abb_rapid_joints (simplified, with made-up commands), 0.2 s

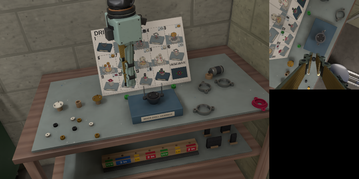R joints 37 38 115 2 28 37, 585 -405 177, 0 2 -100, -97 -26 0, 15. Torso joints 164. Camera -162 -364 637, 82 -6 -56, -15 -98 -11
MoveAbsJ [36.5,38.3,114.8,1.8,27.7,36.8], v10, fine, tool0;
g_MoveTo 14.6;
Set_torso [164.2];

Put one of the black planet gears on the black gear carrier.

MoveAbsJ [40.2,39.6,110.5,0.1,30.0,37.5], v300, fine, tool0;
g_MoveTo 8.2;
